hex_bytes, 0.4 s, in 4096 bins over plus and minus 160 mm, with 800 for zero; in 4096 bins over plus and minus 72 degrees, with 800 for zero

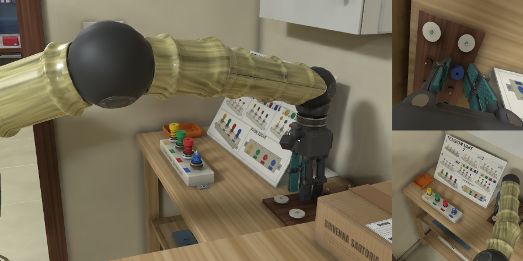R 247 445 891, 0 100 0, -33 0 94, 39. Camera 443, 0 33 94, 100 0 0

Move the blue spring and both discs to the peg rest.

8057FC764800800800A6F
